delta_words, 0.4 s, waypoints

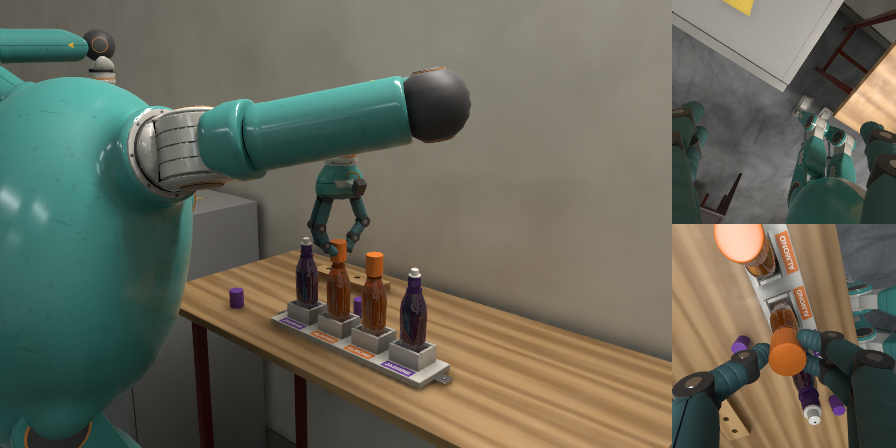R 6 325 1056, -1 100 -4, -88 -3 -48, 19, tips 0 -18 145, 12 19 146, -12 18 146. L -536 206 1443, -1 100 -1, 97 0 -25, 126, tips 0 75 145, 12 -74 147, -12 -74 147. Base. Camera 501, 0 26 97, 100 0 0

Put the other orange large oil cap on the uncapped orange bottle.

R down 3 near 3 cw 54 close 15t500516494i500486495m500487496 L right 0 B500500500
